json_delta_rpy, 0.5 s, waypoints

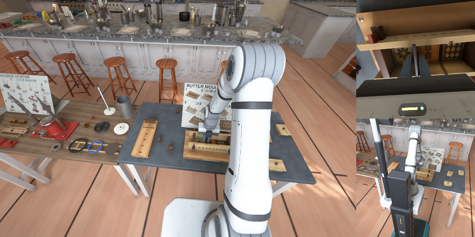R 507 33 872, 0 0 -100, -3 -100 0, 14. Base. Camera 4 157 1563, 69 6 -72, 8 -100 0

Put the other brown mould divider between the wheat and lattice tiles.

{"arm": {"position": {"x": 1.2, "y": 2.1, "z": 18.4}, "grip": 0.18}, "base": {"forward": 0.2, "left": 0.0, "turn_left": 0.0}}
